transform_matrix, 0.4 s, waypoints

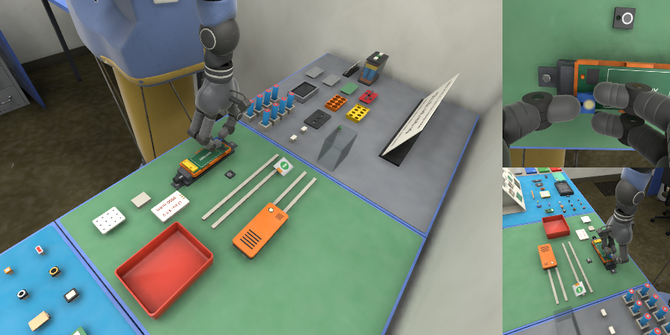R 481 -121 845, 1 -4 -100, 16 -99 5, 10, tips 0 -17 159, 15 16 161, -15 16 161. Camera 908 -416 1325, -47 47 -75, 64 76 8
matrix: 0.987 0.163 0.011 0.481 0.163 -0.986 -0.044 -0.121 0.004 0.046 -0.999 0.845; gripper: 0.010; thumb: 0.000 -0.017 0.159; index: 0.015 0.016 0.161; middle: -0.015 0.016 0.161

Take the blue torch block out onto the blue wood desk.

matrix: 0.987 0.163 0.011 0.493 0.163 -0.986 -0.045 -0.113 0.003 0.046 -0.999 0.863; gripper: 0.000; thumb: 0.000 0.001 0.147; index: 0.015 -0.001 0.152; middle: -0.015 -0.001 0.151
